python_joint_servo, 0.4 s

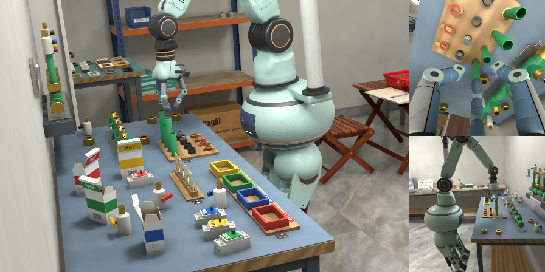R joints -13 17 123 -2 35 14, 387 91 143, 1 0 -100, 100 1 1, 23, tips 0 -19 147, 17 10 147, -17 10 147. Torso joints 319. Base. Camera 714 1767 574, -24 -92 -30, -96 27 -8
arm.servo_j([-0.232, 0.296, 2.152, -0.035, 0.611, 0.247])
arm.gripper.move(0.023)
arm.move_thumb(0.000, -0.019, 0.147)
arm.move_index(0.017, 0.010, 0.147)
arm.move_middle(-0.017, 0.010, 0.147)
torso.move(0.319)
base.move(0.000, 0.000, 0.000)

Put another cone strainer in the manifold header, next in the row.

arm.servo_j([-0.270, 0.369, 2.265, -0.045, 0.432, 0.300])
arm.move_thumb(0.000, -0.020, 0.147)
arm.move_index(0.016, 0.009, 0.147)
